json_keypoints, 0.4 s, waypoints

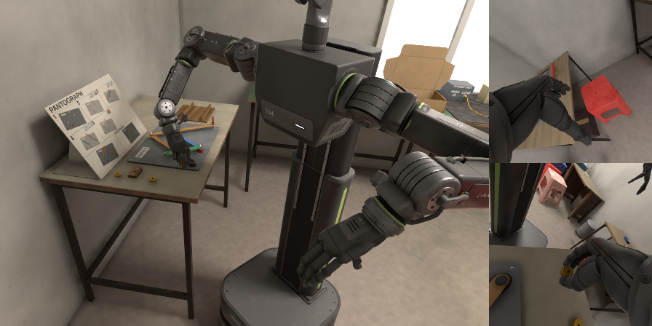R 257 -347 73, 0 0 -100, 3 100 0, 18, tips 12 23 105, 20 52 106, 6 54 106, -8 35 50, -18 34 45. L 398 372 278, 0 0 -100, -87 50 0, 81, tips 13 10 103, 18 -89 104, 3 -90 105, -11 -90 102, -24 -88 86. Base. Camera 765 539 699, -58 -63 -52, -76 65 6
{"right": {"points": [256.2, -346.0, 192.6, 256.2, -365.7, 72.7, 257.3, -327.5, 72.5], "thumb": [12.2, 22.6, 104.5], "index": [19.9, 52.4, 106.0], "middle": [5.5, 54.4, 105.6], "ring": [-8.1, 34.8, 50.2], "little": [-18.1, 33.9, 45.4]}, "left": {"points": [398.1, 371.7, 398.1, 354.5, 396.6, 278.1, 441.7, 346.5, 278.1], "thumb": [12.6, 10.3, 103.3], "index": [17.7, -89.1, 104.2], "middle": [3.4, -89.6, 105.2], "ring": [-10.5, -90.1, 102.1], "little": [-23.7, -87.9, 85.7]}, "base": [0.0, 0.0, 0.000]}

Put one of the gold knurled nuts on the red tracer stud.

{"right": {"points": [179.6, -407.3, 201.3, 187.5, -415.6, 81.3, 171.4, -399.3, 81.3], "thumb": [13.7, 30.9, 102.6], "index": [19.9, 47.5, 104.0], "middle": [5.5, 50.4, 103.6], "ring": [-8.1, 35.8, 48.6], "little": [-18.1, 34.9, 44.1]}, "left": {"points": [398.3, 371.3, 398.2, 354.7, 396.3, 278.2, 441.9, 346.2, 278.2]}}
